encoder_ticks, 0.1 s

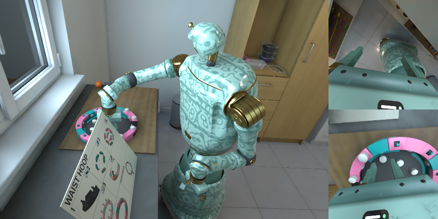R joints 74 31 -64 96 113 -128 28, 525 -159 850, 0 0 -100, 96 -27 0, 40. L joints -16 -1 0 136 51 -138 52, 254 237 690, 0 0 -100, 0 -100 0, 110. Torso joints 249. Base. Camera 697 665 1533, -42 -73 -54, -89 45 8
2888,2406,1323,3144,3331,594,2368,40,1861,2033,2043,3593,2630,476,2639,110,249,0,0,2048

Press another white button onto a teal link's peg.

2887,2407,1323,3145,3330,595,2370,40,1861,2033,2043,3593,2630,477,2639,110,249,0,0,2048
